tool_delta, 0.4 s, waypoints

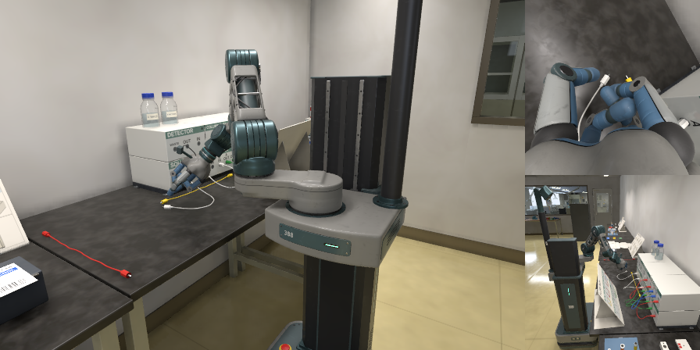R -319 388 1118, -68 72 -12, 10 25 96, 10, tips 0 -41 157, 4 0 151, 0 -13 138, 23 0 98. Base. Camera 1250, -1 29 96, 100 2 0

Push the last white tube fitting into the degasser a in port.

R490498513502500498507t500499500i486500489m500507506r500500500 B500500500
